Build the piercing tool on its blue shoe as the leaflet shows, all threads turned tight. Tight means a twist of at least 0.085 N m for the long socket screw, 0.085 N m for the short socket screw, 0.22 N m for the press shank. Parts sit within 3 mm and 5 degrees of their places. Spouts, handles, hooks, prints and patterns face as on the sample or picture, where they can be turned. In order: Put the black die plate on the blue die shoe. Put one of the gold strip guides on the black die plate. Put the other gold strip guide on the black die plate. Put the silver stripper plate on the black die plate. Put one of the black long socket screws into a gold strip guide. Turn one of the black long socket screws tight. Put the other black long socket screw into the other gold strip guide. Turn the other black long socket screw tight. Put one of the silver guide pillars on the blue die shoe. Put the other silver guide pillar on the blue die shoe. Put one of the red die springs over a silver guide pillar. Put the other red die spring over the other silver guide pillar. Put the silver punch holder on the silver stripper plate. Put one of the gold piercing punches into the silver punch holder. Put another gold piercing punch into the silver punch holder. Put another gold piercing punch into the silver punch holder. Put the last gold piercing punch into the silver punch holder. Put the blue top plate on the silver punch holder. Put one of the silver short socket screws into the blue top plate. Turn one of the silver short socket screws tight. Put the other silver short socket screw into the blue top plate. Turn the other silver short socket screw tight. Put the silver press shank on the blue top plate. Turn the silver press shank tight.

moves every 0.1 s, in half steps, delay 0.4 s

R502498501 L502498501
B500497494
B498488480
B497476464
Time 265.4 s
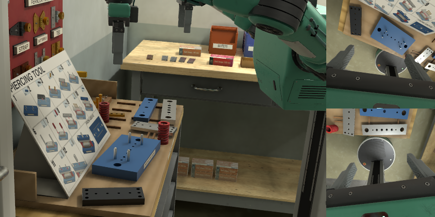C518 R520560645500600501487499599110e524519737 L475562526500600500487500599110e558520485

B495467450
B494463441
B494462440
B495466446
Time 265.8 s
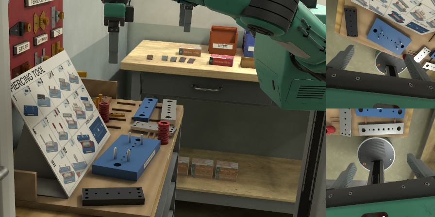C518 R522560655500600502493498600110e531519748 L470563538500600501493499600110e550520495

B496474457
B497485474
hold
L501502488
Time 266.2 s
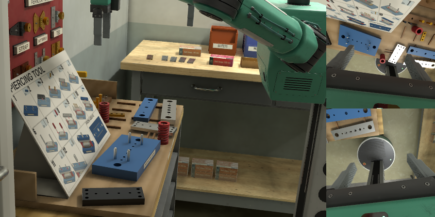C518 R530560692500600500511500599110e555519779 L459562586500600500511500599110e529520526

hold
hold
R504500508
hold
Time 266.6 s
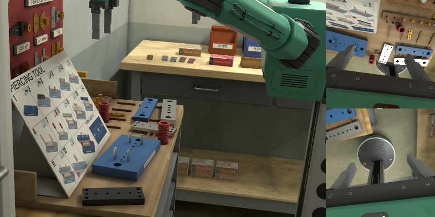C518 R534560698500600500515499599110e562519785 L457562596500600500515500599110e525520534

hold
hold
R501494498 L501494498
R503492502 L504492498
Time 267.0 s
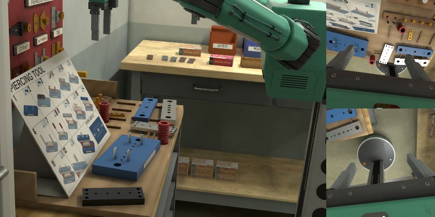C518 R534560699501600500515499599110e563519786 L457562597500600500515500599110e525520534

R504490515 L506496487501500503500
R503490531 L509506472499498504500
R503500553 L511524452501498506500
R503510567 L514540437501496506493
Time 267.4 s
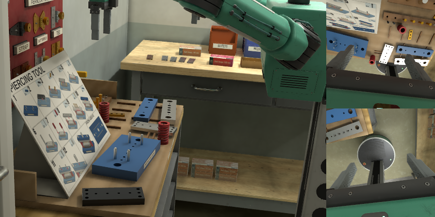C518 R533559699501600501515499599110e563519785 L457561596500600500515500599110e525520534

R502508557e540524537 L517550425501496506500
R503504538 L516554419501494506494
R503500517 L518556416500492507500
L517558417500492507494e552536446
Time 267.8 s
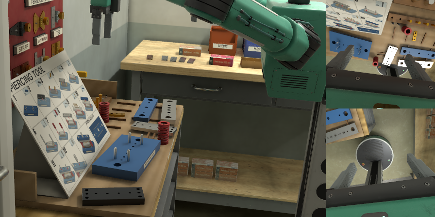C518 R533560709500600500515500599110e569523793 L459567586497600501513500599103e531525525

L516558416502490508500e550536452
L517554417502490508494e554540452
R502498501499500502500 L519552419499488509500
L517552417499486509494
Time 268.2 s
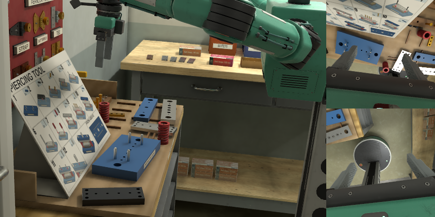C518 R534560714501600500515499599110e573525796 L463579568491600501508500600091e542533512

L517550415500486510500
L517548415500486510493
L520548414498488511500
L520548414498488511500
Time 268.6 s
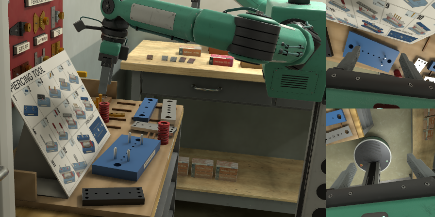C518 R533560714500600500515500599110e574525796 L466592549485599500499500600079e554543501

L520544414499488512500
L520544414498490511500
L519544411499492509500
R503500502 L519544411499494509497
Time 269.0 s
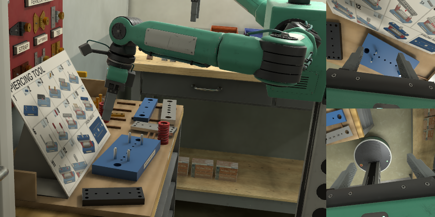C518 R533560714500600500515500599110e574525796 L470603530477597498489500599072e568552495

L520546414498496511497
L520546417497498508500
L518546430497500508500e533520498
L514544444497502508500
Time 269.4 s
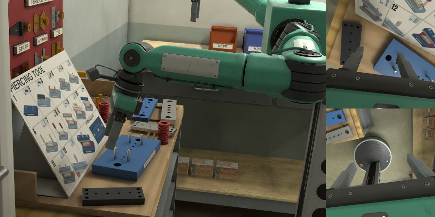C518 R533560714500600500515500599110e574525796 L474614510470595495483499599069e581558491

L510534468498502506500
L505524489
L503512499
hold
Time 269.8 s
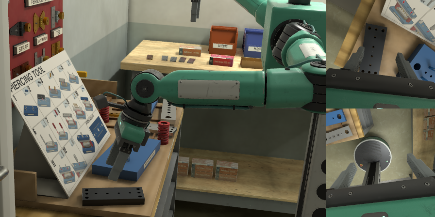C518 R534560714500600500515500599110e574526796 L477625494464593494483500599069e589563490

L502496501
hold
hold
hold
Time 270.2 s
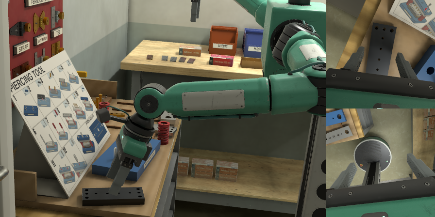C518 R533560714500600500515500599110e574526796 L478628492463593494483500599069e590563490

R503498502 L502494504
R505498503
hold
L503496502
R503498502
hold
L503502502
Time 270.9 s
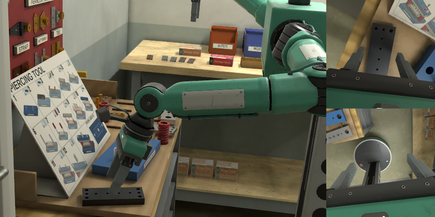C518 R534560714500600500515500599110e574526796 L478628492463593494483500599069e590563490

L503508502
L503518502
L502528501
L503528499
L503520502
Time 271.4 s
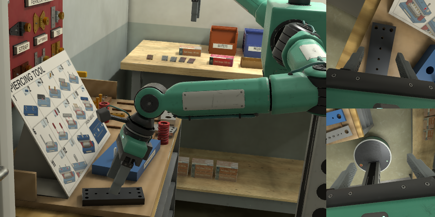C518 R534560714500600500515500599110e574526796 L478629492463593494483500599069e590563490

L503512502
hold
hold
L502496501500500500460
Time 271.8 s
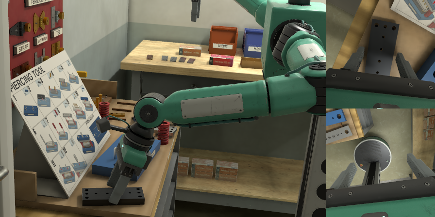C518 R534560714500600500515500599110e574526796 L478635492463593494483500599069e589562490

L502496501500500500460
L502496501500500500460
L502496501500500500490
L502496501500500500490
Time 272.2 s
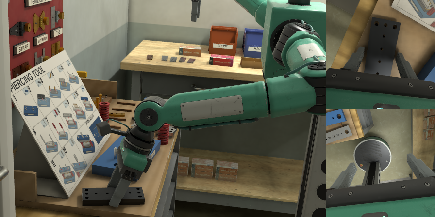C518 R534560714500600500515500599110e574526796 L478636492464593494483500599056e589562490

L502496501500500500490
hold
hold
hold
hold
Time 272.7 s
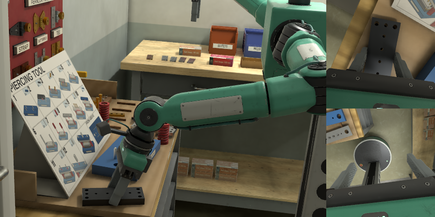C518 R534560714500600500515500599110e574526796 L478636492463593494483500599055e589562490

L501492503
L502486504
L501474506499490502500
L503458509499480502500
L506448523499474502500
L507442539499470502500
L508444552502468501500
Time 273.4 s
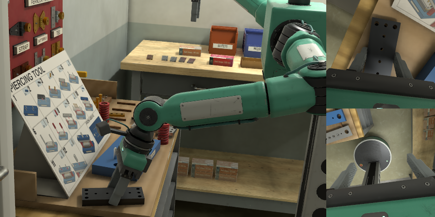C518 R534560714500600500515500599110e574526796 L478635492464593493482500598055e589562490

L506450559502466501500
L507456565499466502500
L508460571499468502500
L510462574500468500500
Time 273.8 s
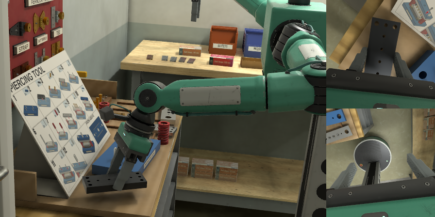C518 R534560714500600500515500599110e574526796 L479626498466593485461501592055e588562490

L510466574500468500500
L509468576500468500500e446476512
Re498496499 L510474577500468500500e441468516
L510478577499468502500
